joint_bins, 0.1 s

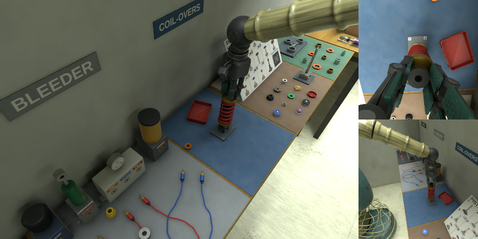R joints 153 1 0 94 -1 -59 106, 771 -232 228, 0 -1 -100, 96 -28 1, 28. Torso joints 485. Camera 429 372 818, 48 -47 -74, -71 -70 -1

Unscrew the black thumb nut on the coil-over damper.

128 136 136 128 116 127 97 1 128
